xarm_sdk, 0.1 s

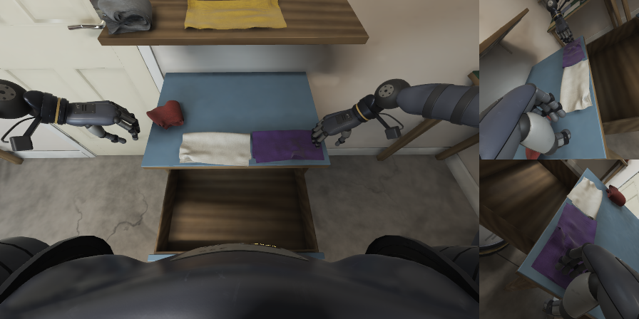R 467 -309 832, 0 -12 -99, 0 99 -12, 51, tips 15 14 125, 21 79 126, 4 80 125, -13 80 121, -28 82 109. L 416 315 943, 6 -17 -98, -34 92 -17, 20, tips 15 -30 124, 21 -64 126, 4 -65 126, -12 -65 122, -27 -67 109. Base. Head 0 62. Camera 115 0 1376, 47 0 -88, 0 -100 0
right.set_servo_cartesian([467.5, -309.0, 832.4, -172.9, -0.3, 179.9])
right.set_gripper_position(448)
right.move_thumb(14.9, 14.0, 124.6)
right.move_index(21.0, 79.5, 125.6)
right.move_middle(3.9, 79.8, 125.4)
right.move_ring(-12.9, 79.7, 121.5)
right.move_little(-27.9, 81.7, 109.5)
left.set_servo_cartesian([416.3, 315.4, 942.8, -169.9, -0.3, -159.8])
left.set_gripper_position(178)
left.move_thumb(15.2, -29.5, 123.9)
left.move_index(20.9, -64.4, 125.5)
left.move_middle(4.1, -64.9, 125.6)
left.move_ring(-12.2, -65.1, 121.9)
left.move_little(-27.2, -66.6, 109.0)
base.move(0.0, 0.0, 0.0)
head.move(-0.1, 61.9)

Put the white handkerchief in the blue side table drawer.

right.set_servo_cartesian([467.6, -308.4, 830.4, -174.7, -0.3, 180.2])
right.set_gripper_position(449)
right.move_thumb(15.0, 14.1, 124.7)
right.move_middle(3.9, 79.7, 125.4)
right.move_ring(-12.9, 79.9, 121.5)
right.move_little(-27.8, 81.9, 109.5)
left.set_servo_cartesian([416.2, 315.5, 942.3, -169.9, -0.3, -159.8])
left.set_gripper_position(179)
left.move_thumb(15.3, -29.5, 124.0)
left.move_index(21.0, -64.5, 125.2)
left.move_middle(4.1, -65.6, 125.8)
left.move_ring(-12.2, -65.6, 121.9)
left.move_little(-27.6, -66.8, 109.0)
base.move(0.1, 0.0, 0.0)
